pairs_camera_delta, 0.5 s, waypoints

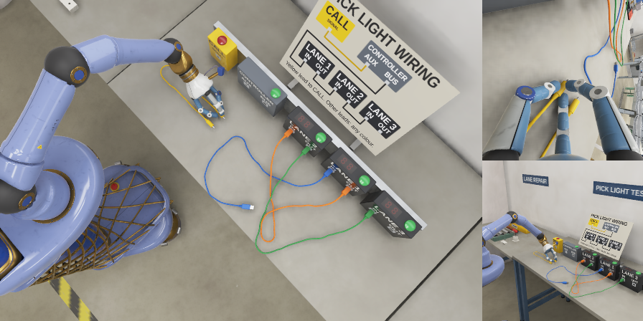R -76 -169 1173, 54 65 53, -40 76 -52, 13, tips 0 -13 147, 12 7 147, -13 9 147. Base. Camera 1143, -1 -17 -98

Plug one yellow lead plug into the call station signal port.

position x=-1 y=+1 z=+1 rotation rx=-0.1 ry=-0.1 rz=+0.1 grip=-13 thumb thumb_x=+0 thumb_y=+2 thumb_z=-2 index index_x=-5 index_y=-2 index_z=-2 middle middle_x=+4 middle_y=-4 middle_z=-2 | base forward=+0 left=+0 turn_left=+0.0
